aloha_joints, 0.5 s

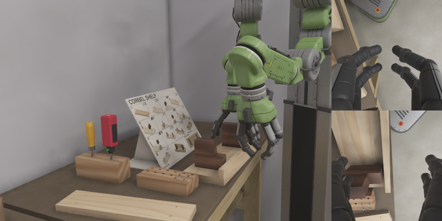R joints -53 -17 48 78 127 139 47, 302 95 131, 0 0 -100, -68 73 0, 126, tips 19 -74 146, 18 74 147, -18 74 147, -18 -74 146. L joints 30 -19 72 50 105 165 15, 376 367 168, -23 -13 -97, -50 87 0, 17, tips 19 16 147, 18 -17 147, -18 -16 146, -18 17 146. Torso joints 823. Base. Camera 821 1054 420, -27 -95 -17, -96 28 -4
[0.523, -0.339, 1.258, 0.881, 1.834, 2.871, 0.266, 0.13, 0.019, 0.016, 0.147, 0.018, -0.017, 0.147, -0.018, -0.016, 0.146, -0.018, 0.017, 0.146, -0.927, -0.305, 0.832, 1.361, 2.211, 2.421, 0.819, 1.00, 0.019, -0.074, 0.146, 0.018, 0.074, 0.147, -0.018, 0.074, 0.147, -0.018, -0.074, 0.146, 0.823, 0.000, 0.000, 0.000]

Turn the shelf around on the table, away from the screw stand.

[0.524, -0.339, 1.257, 0.882, 1.834, 2.871, 0.265, 0.13, 0.019, 0.015, 0.146, 0.018, -0.017, 0.147, -0.018, -0.016, 0.146, -0.018, 0.017, 0.146, -0.928, -0.304, 0.832, 1.361, 2.211, 2.421, 0.820, 1.00, 0.019, -0.073, 0.146, 0.018, 0.075, 0.147, -0.018, 0.074, 0.147, -0.018, -0.074, 0.146, 0.823, -0.001, 0.021, -0.040]
